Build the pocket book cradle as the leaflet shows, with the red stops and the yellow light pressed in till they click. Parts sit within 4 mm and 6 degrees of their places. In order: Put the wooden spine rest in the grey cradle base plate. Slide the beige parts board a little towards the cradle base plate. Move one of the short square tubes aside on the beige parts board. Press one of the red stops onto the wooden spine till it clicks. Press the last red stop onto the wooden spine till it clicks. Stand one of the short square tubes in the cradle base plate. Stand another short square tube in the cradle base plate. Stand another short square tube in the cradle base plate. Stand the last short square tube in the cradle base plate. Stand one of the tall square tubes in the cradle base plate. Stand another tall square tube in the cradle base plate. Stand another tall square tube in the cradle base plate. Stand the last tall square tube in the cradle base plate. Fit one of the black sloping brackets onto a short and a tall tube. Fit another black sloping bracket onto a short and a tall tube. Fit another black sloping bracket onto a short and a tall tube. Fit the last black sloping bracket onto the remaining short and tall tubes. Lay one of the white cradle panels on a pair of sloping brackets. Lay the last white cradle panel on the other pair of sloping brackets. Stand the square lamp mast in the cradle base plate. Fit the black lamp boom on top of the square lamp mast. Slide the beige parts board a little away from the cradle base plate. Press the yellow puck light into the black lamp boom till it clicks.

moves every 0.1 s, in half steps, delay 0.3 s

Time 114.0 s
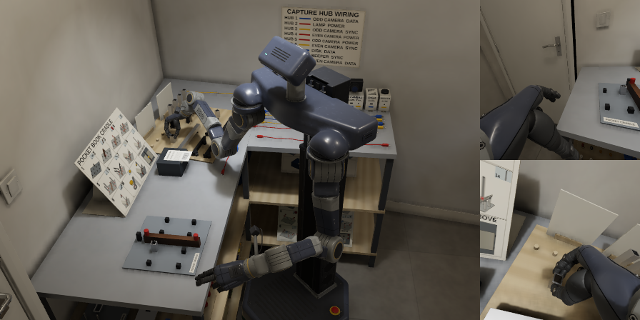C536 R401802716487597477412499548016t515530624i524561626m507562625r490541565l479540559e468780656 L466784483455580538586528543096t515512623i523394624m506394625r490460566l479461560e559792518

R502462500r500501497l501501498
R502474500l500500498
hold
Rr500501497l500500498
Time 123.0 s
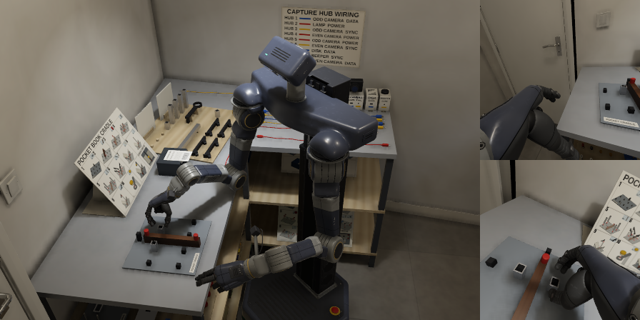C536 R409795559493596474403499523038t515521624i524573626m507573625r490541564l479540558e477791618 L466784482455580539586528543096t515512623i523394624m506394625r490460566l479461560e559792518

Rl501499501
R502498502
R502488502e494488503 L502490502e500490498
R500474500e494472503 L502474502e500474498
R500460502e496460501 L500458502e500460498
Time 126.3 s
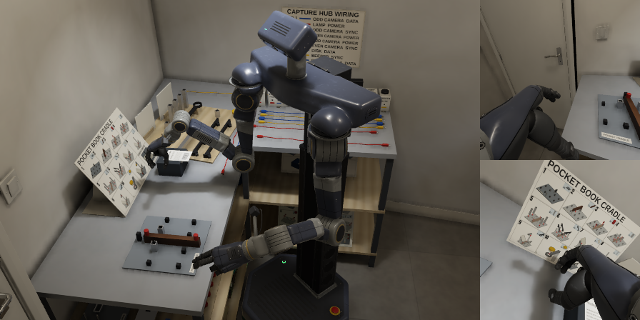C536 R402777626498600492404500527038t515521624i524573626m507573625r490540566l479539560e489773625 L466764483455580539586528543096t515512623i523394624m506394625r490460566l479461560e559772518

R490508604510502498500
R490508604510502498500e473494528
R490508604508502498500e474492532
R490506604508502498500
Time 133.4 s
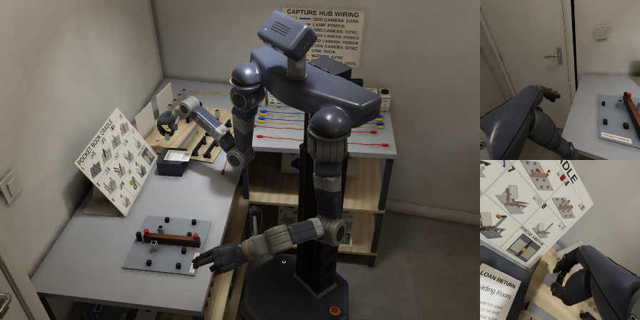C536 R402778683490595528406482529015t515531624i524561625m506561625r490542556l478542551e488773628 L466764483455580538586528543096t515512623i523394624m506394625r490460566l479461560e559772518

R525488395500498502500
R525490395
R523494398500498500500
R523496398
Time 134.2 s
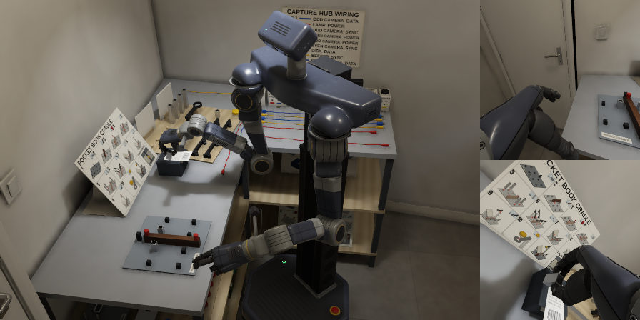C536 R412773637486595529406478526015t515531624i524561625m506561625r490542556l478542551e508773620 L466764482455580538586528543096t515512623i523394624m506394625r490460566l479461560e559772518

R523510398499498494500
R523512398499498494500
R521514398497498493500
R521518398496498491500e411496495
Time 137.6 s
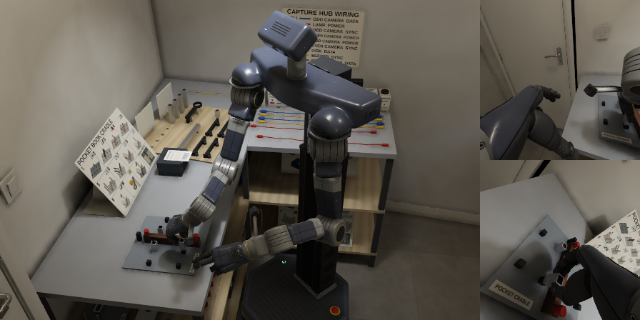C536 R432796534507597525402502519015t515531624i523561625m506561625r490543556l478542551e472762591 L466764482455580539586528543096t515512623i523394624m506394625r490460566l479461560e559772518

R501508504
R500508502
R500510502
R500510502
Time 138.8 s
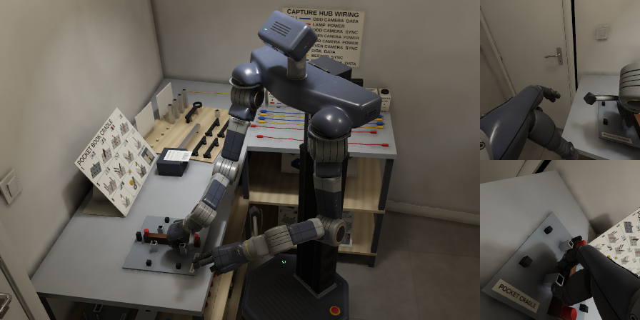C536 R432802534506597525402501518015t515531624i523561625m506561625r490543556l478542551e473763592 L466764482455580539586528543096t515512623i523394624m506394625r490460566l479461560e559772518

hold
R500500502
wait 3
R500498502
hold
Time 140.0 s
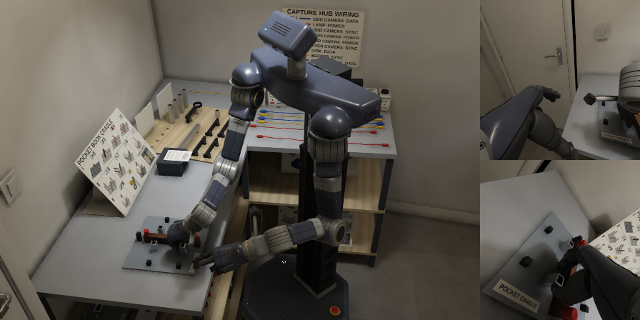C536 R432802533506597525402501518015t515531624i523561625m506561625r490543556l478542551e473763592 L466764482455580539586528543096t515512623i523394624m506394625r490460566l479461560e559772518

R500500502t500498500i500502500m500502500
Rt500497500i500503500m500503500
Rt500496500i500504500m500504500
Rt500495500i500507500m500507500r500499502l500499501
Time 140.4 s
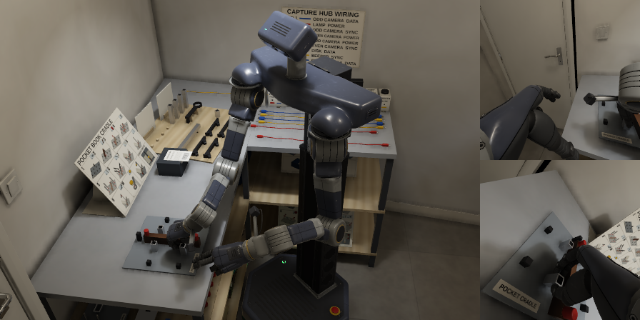C536 R432802533506597525402501518018t514529624i524562626m506562625r490543556l478542551e473763592 L466764482455580539586528543096t515512623i523394624m506394625r490460566l479461560e559772518

Rt501497500m500505500r500498506l501498505
Rr500499504l500498504
Rr500499507l501498506
R500496502
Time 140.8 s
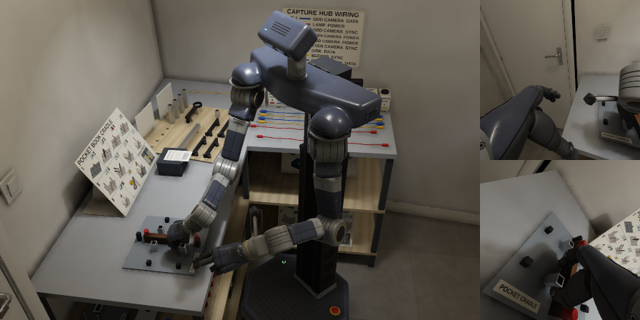C536 R432802533506597525402501518028t514524624i524568626m506568625r490542557l478541551e473763592 L466764482455580539586528543096t515512623i523394624m506394625r490460566l479461560e559772518

R501478504r500499505l501500504
R501456506t500496500i500503500m500504500l500500502
R496446523
R491448549500502500500i500503500
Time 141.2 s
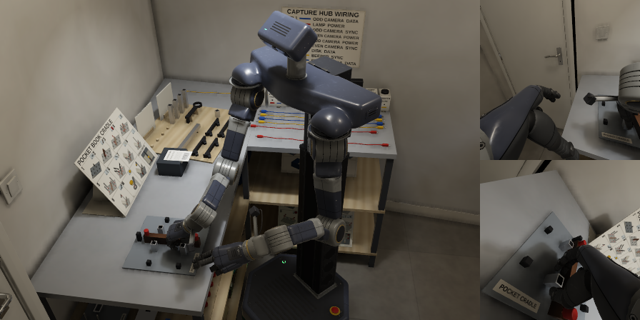C536 R432802533506596525402501518031t515524624i524570626m506570625r490540564l479539558e473763592 L466764482455580539586528543096t515512623i523394624m506394625r490460566l479461560e559772518

R484462576500506500500
R480478598500508500500
R478488606502508500500
R478490606502506500500
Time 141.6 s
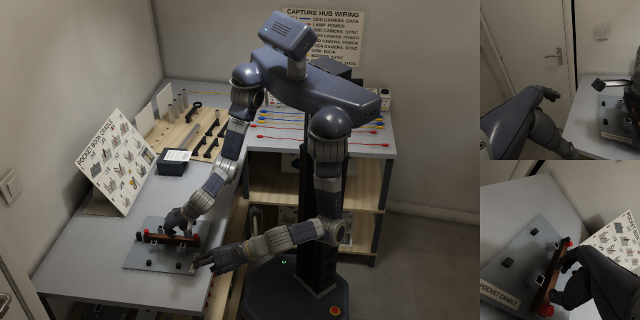C536 R431791540506597525402501519038t515520624i524573626m506573625r490540566l479539560e472764594 L466764482455580539586528543096t515512623i523394624m506394625r490460566l479461560e559772518

R480490606500508500500
R480490606500508502500
R480490606502508502500
R480490606502506500500
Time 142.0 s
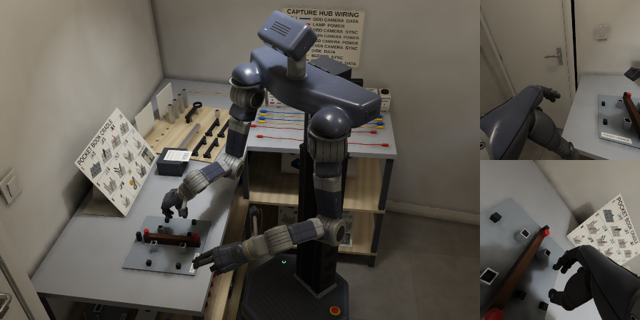C536 R426788563508597524403502525038t515520624i524573626m506574625r490540566l479539560e476770607 L466764482455580539586528543096t515512623i523394624m506394625r490460566l479461560e559772518

R478488606502508500500
R477488604500508502500
R479488604500508502500
R480490606502506500500
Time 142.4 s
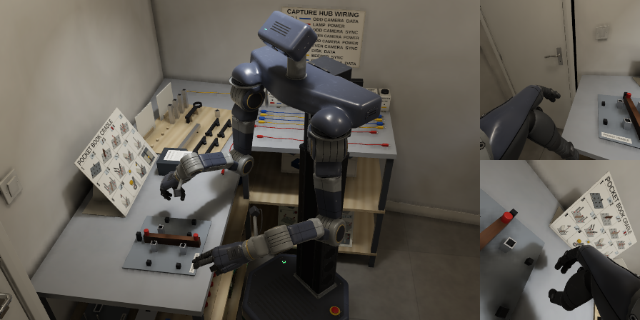C536 R422786586509597524405502530038t515520624i524573626m506574625r490540566l479539560e485773617 L466764482455580539586528543096t515512623i523394624m506394625r490460566l479461560e559772518

R480490606502506500500
R479490604500508502500
R482488605500508502500
R484490607500508502500
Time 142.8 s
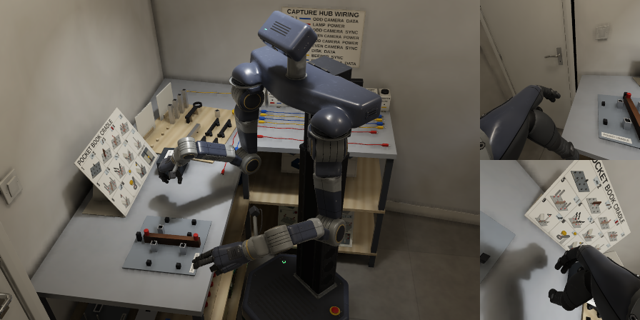C536 R417784609511596524406502535038t515520624i524573626m506574625r490540566l479539560e493774622 L466764482455580539586528543096t515512623i523394624m506394625r490460566l479461560e559772518

R488492606500508502500
R492492605500508500500
R494492607502508500500
R499494608502508502500
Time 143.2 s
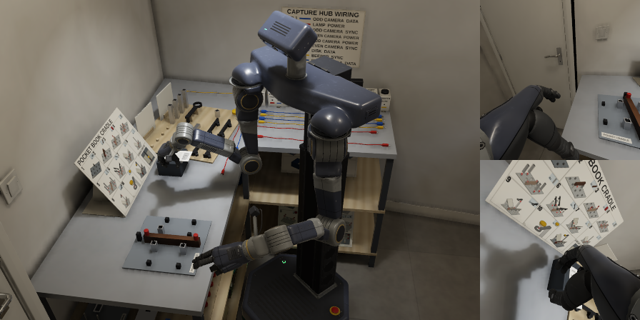C536 R413781632512597523409501541038t515520624i524573626m506574625r490540566l479539560e495774622 L466764483455580539586528543096t515512623i523394624m506394625r490460566l479461560e559772518

R502496607500508502500
R506496607500508502500
R510498606500510502500
R515500607500510500500
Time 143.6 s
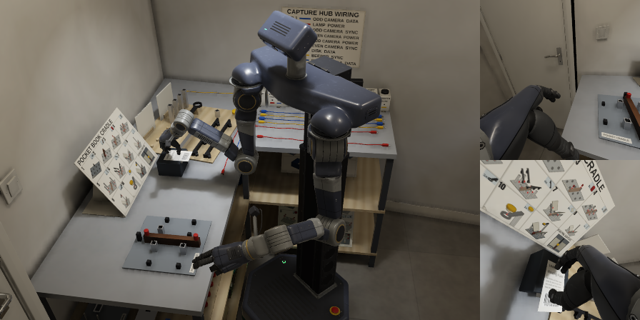C536 R413780655513597523411501546038t515520624i524573626m506574625r490540566l479539560e493774622 L466764483455580539586528543096t515512623i523394624m506394625r490460566l479461560e559772518

R519500606502508500500
R522500604502508502500
R526502603502510502500e472494526
R528502605500510502500e472492532
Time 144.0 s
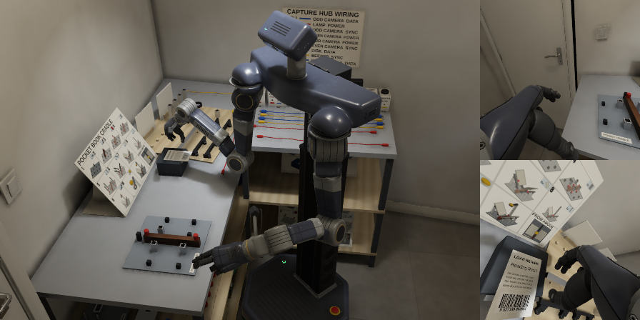C536 R415780678515597521415501552038t515520624i524573626m506574625r490540566l479539560e486773623 L466764483455580538586528543096t515512623i523394624m506394625r490460566l479461560e559772518

R532504604500510502500
R536506601502508500500
R539508598502508500500
R541506598502510502500
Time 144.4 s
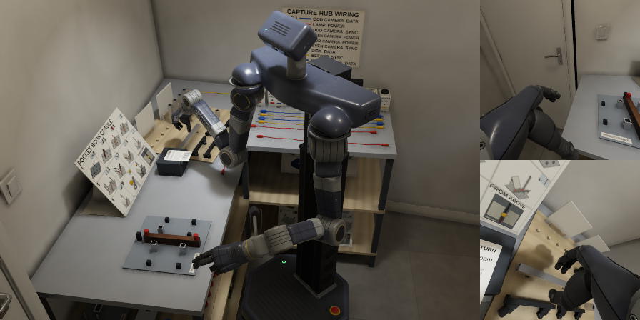C536 R421781701515597520419501558038t515520624i524573626m506574625r490540566l479539560e479772629 L466764483455580539586528543096t515512623i523394624m506394625r490460566l479461560e559772518

R545506597500510502500
R545508597500510500500
R545508597502510500500
R545508595502510500500
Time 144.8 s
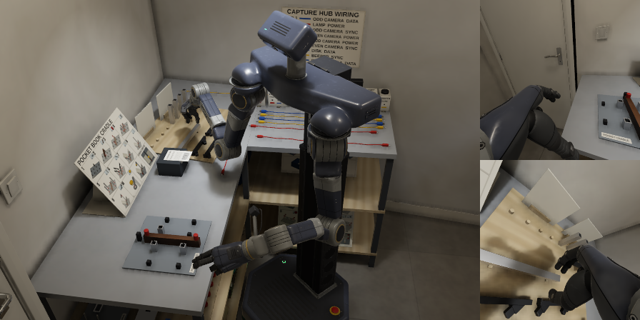C536 R430783723517597520423501564038t515520624i524573626m506574625r490540566l479539560e473769637 L466764483455580538586528543096t515512623i523394624m506394625r490460566l479461560e559772518

R543508596502508502500
R543508598502508502500
R545508597502510502500
R545508593502510500500
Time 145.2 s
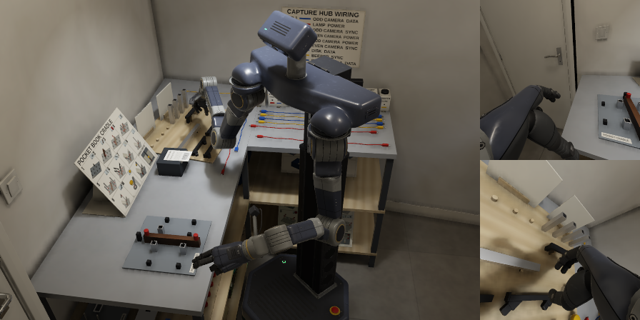C536 R439785744519597518428501569038t515520624i524573626m506574625r490540566l479539560e469763648 L466764483455580538586528543096t515512623i523394624m506394625r490460566l479461560e559772518

R536518572502508500500
R526526550
R515520524
hold
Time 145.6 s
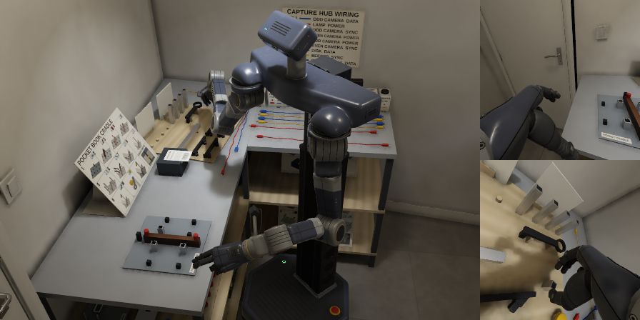C536 R449787764519597517432501574038t515520624i524573626m506574625r490540566l479539560e468755663 L466764483455580538586528543096t515512623i523394624m506394625r490460566l479461560e559772518

R502500498
hold
hold
hold
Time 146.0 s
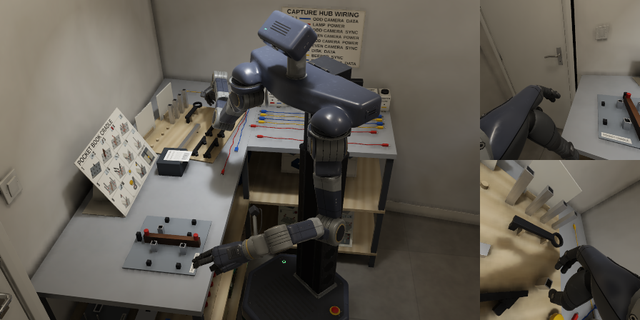C536 R451791769520597517433500574038t515520624i524573626m506574625r490540566l479539560e470752668 L466764483455580538586528543096t515512623i523394624m506394625r490460566l479461560e559772518

hold
R504498497
hold
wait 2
R507518503498502500500
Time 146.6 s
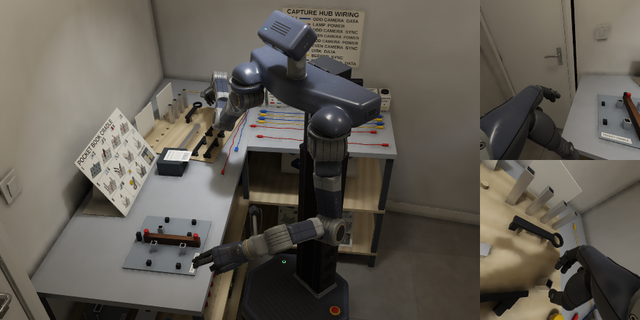C536 R451791769520596518433500574038t515520624i524573626m506574625r490540566l479539560e470752667 L466764483455580538586528543096t515512623i523394624m506394625r490460566l479461560e559772518

R511536506
R512538508
R509530506
R509524504
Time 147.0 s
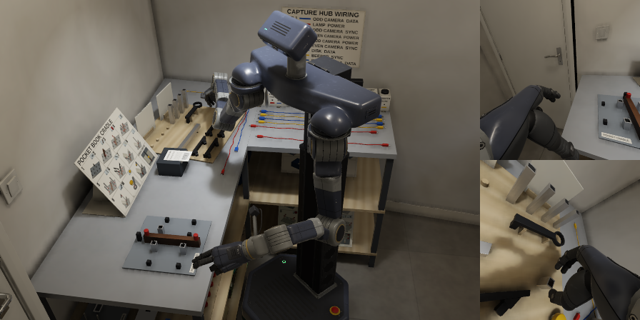C536 R452794769520597517434501575038t515520624i524573626m506574625r490540566l479539560e470752667 L466764483455580538586528543096t515512623i523394624m506394625r490460566l479461560e559772518

R507522503
R504512501
hold
hold
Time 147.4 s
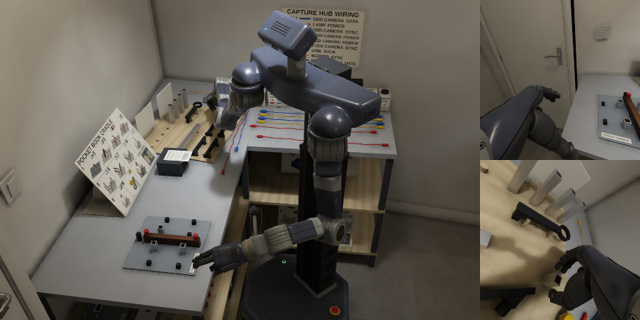C536 R454801771520597516434501575038t515520624i524573626m506574625r490540566l479539560e472752668 L466764483455580538586528543096t515512623i523394624m506394625r490460566l479461560e559772518

Rt500504500i500495500m500496500
Rt500512500i500487500m500488500
Ri500487500m500488500
Rt500511500i500493500m500489500
Rt500500501i500495500
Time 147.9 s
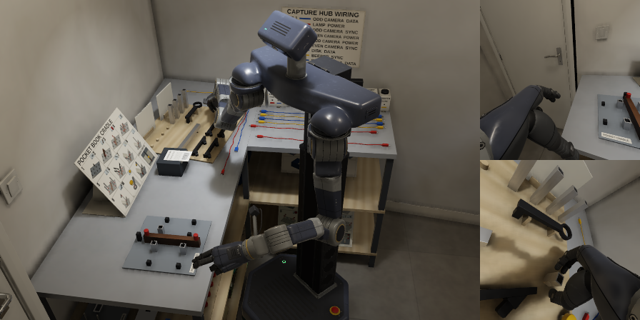C536 R454802771520597517434501575034t515522624i524571626m506571625r490540566l479539560e472752668 L466764483455580538586528543096t515512623i523394624m506394625r490460566l479461560e559772518

Rt500502499i499497499m500499499
Rt501509496i499494497m500497497r500500498l500501498
Rt502518494i499493497m500495497r500500497l501500497
R502496500m500494497l501501497
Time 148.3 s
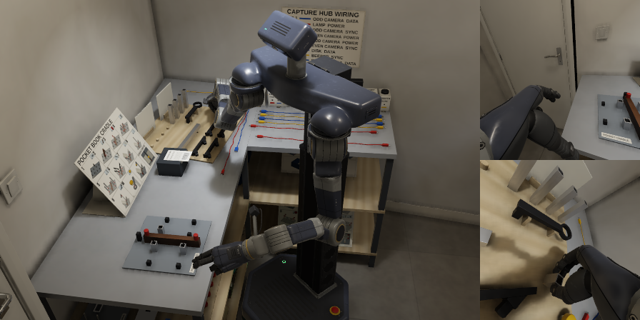C536 R454802771520597517434501575017t515529625i524561626m506561626r490540566l479539560e472752668 L466764483455580538586528543096t515512623i523394624m506394625r490460566l479461560e559772518

R502486500i499491497m500493497r500500497l501501497
R502474500r500500497
R502464500i498491497r500500497l500500498e484492499
R502462498r500500497l500500498e482490499
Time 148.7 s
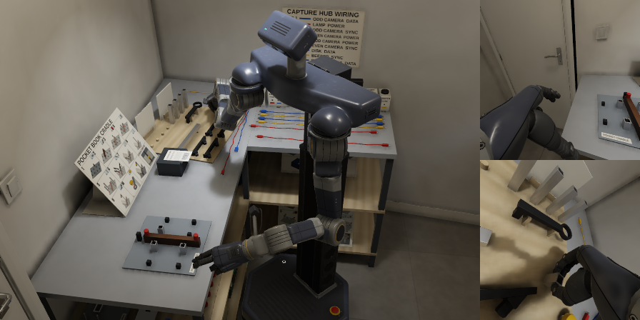C536 R454802771520597516434501575015t515531624i524561625m506562625r490540563l479540557e472752668 L466764483455580538586528543096t515512623i523394624m506394625r490460566l479461560e559772518

R502476498e490494500
Rr500501497l500501498
R504498499
hold
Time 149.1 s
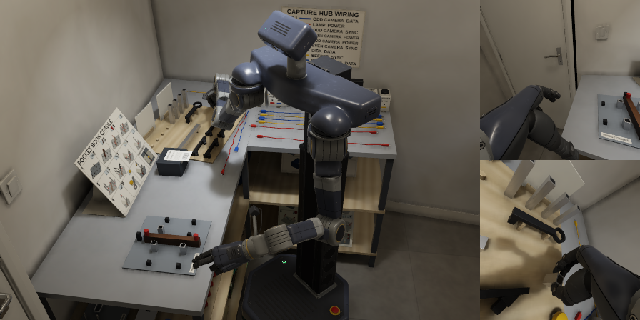C536 R453795771520597517434500575015t515531624i524560625m507561625r491540560l479540554e469751668 L466764483455580538586528543096t515512623i523394624m506394625r490460566l479461560e559772518

Rr499501499l500501499
R502498500
R499492482500498502500
R490484449500496502500r500501499l500500499
R482478420500492500500
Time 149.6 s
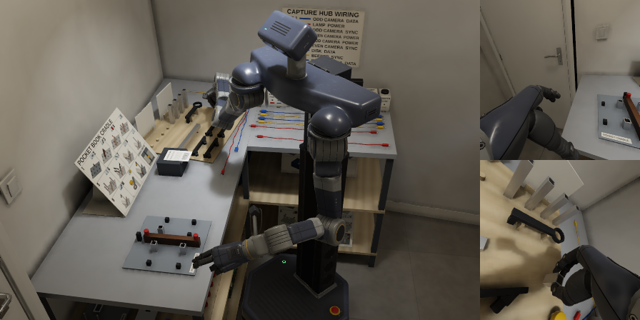C536 R454794771520597517434501575015t515531624i524560625m507561625r490541557l478542552e469751668 L466764483455580538586528543096t515512623i523394624m506394625r490460566l479461560e559772518

R479472404500490500500
R478470398500492500500
R478470396498492500500
R478470396498490500500
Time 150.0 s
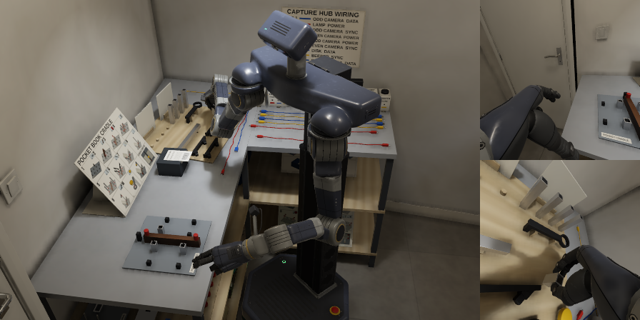C536 R450791758518597518430500572015t515531624i524560625m507561625r490542556l478542551e468757660 L466764483455580538586528543096t515512623i523394624m506394625r490460566l479461560e559772518

R478472396498490500500
R478472396498490500500
R478470396498490500500
R480470396498490500500
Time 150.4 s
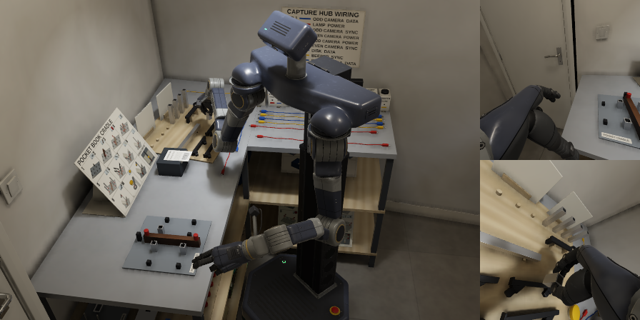C536 R445784736517597520426499567015t515531624i524560625m507561625r490542556l478542551e470765645 L466764483455581538586528543096t515512623i523394624m506394625r490460566l479461560e559772518

R480474396498492500500
R482478396498492500500
R481480394498490500500
R485482393498490498500
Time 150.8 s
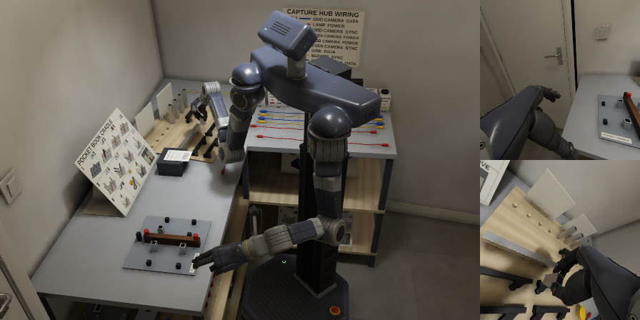C536 R439778714515597521421499561015t515531624i524560625m507561625r490542556l478542551e477770632 L466764483455580538586528543096t515512623i523394624m506394625r490460566l479461560e559772518

R487484392498492498500
R487488392498492500500
R489492392498490500500
R493494391498490500500
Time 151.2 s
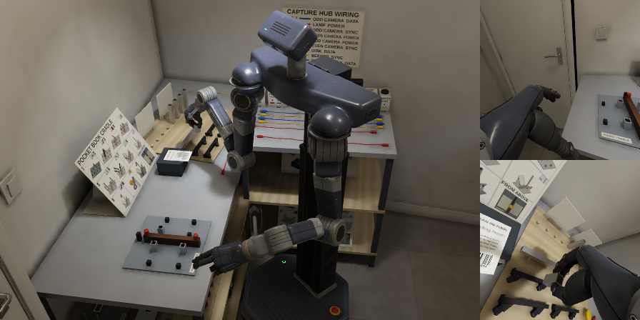C536 R435774691514596522417499556015t515531624i524560625m507561625r490542556l478542551e487773624 L466764483455580538586528543096t515512623i523394624m506394625r490460566l479461560e559772518

R495496391498492500500
R495500391498492500500
R498504393498490500500
R499508392498490500500
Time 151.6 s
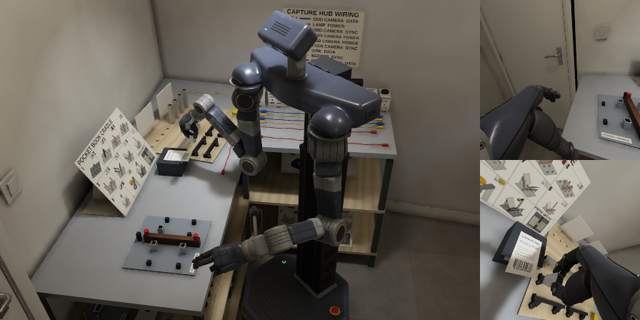C536 R432772667512597523413499550015t515531624i524560625m507561625r490542556l478542551e499774620 L466764483455580538586528543096t515512623i523394624m506394625r490460566l479461560e559772518

R502510394500492498500
R504512393500492498500
R506516393498492500500
R506516395498492500500
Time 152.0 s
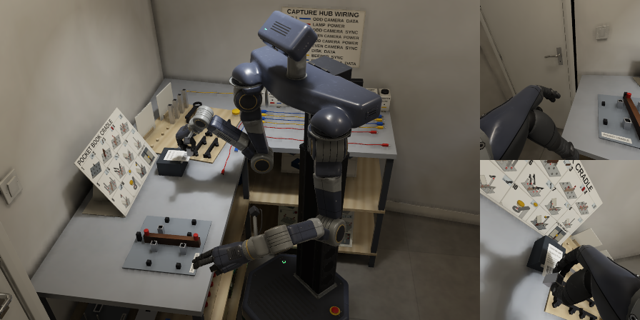C536 R431773643510597523410499544015t515531624i524560625m507561625r490542556l478542551e509773622 L466764483455580538586528543096t515512623i523394624m506394625r490460566l479461560e559772518

R508518395498492500500
R508520395500492500500
R508520395500492498500
R508520395498492498500
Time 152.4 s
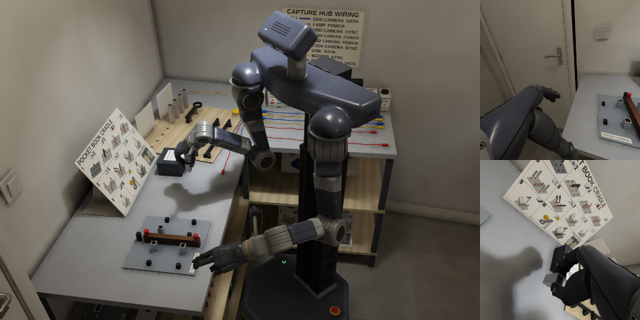C536 R432776619509597524408499539015t515531624i524560625m507561625r490542556l478542551e508773626 L466764482455580538586528543096t515512623i523394624m506394625r490460566l479461560e559772518

R508518395498492500500
R508516403498492500500
R507514419498494498500
R507512431500494498500e475496464
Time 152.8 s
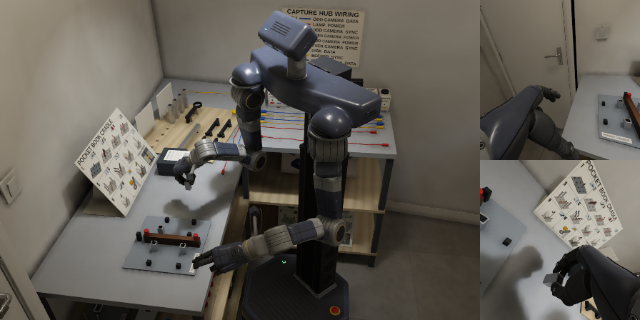C536 R433780599508597525406499534015t515531624i524560625m507561625r490542556l478542551e499774625 L466764482455580538586528543096t515512623i523394624m506394625r490460566l479461560e559772518

R506514426500494500500e485496454
R509516409498492500500e481494445
R509518400498492500500
R508520403498492500500
